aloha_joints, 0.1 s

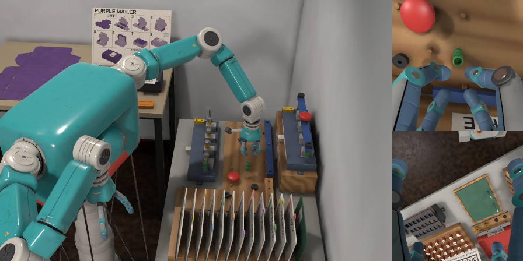R joints 68 64 -27 136 -65 115 -128, 282 -248 401, 0 0 -100, 79 62 0, 126, tips 0 -73 123, 72 0 123, 0 72 123, -72 0 123. L joints 73 80 -108 91 99 -49 5, 417 498 102, 1 0 -100, -97 26 -1, 26, tips 0 20 123, 20 0 123, 0 -20 123, -19 0 123. Torso joints 554. Base. Camera 896 -935 1388, -35 70 -62, 89 45 1
[1.274, 1.400, -1.881, 1.586, 1.734, -0.858, 0.096, 0.20, 0.000, 0.020, 0.123, 0.020, 0.000, 0.123, 0.000, -0.020, 0.123, -0.019, 0.000, 0.123, 1.183, 1.109, -0.464, 2.369, -1.127, 2.013, -2.227, 1.00, 0.000, -0.073, 0.123, 0.072, 0.000, 0.123, 0.000, 0.072, 0.123, -0.072, 0.000, 0.123, 0.554, 0.000, 0.000, 0.000]

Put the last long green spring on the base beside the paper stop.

[1.262, 1.391, -1.881, 1.577, 1.732, -0.848, 0.095, 0.21, 0.000, 0.020, 0.123, 0.020, 0.000, 0.123, 0.000, -0.020, 0.123, -0.020, 0.000, 0.123, 1.184, 1.108, -0.465, 2.369, -1.128, 2.013, -2.227, 1.00, 0.000, -0.073, 0.123, 0.072, 0.000, 0.123, 0.000, 0.072, 0.123, -0.072, 0.000, 0.123, 0.554, 0.000, 0.000, 0.000]
